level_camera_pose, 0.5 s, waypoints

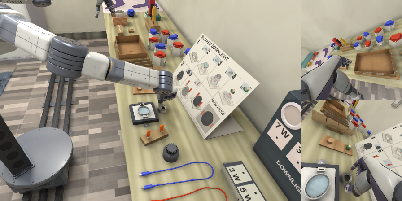R 82 625 683, 1 100 0, 31 0 95, 30, tips 15 16 124, 15 77 125, 6 44 75, -10 40 66, -21 39 59. L -241 412 1192, 0 100 0, -68 0 -73, 96, tips 15 12 123, 21 -106 124, 4 -106 125, -13 -107 122, -28 -104 102. Base. Camera 1468, 3 67 75, 100 -4 0
R521656421501600500531500595030t500500500i500500500m500500500r500500500l500500500 L440603548500600500432500427096t500500500i500500500m500500500r500500500l500500500 B500500500

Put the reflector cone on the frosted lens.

R521661421501600500531500595030i500501500l500500499
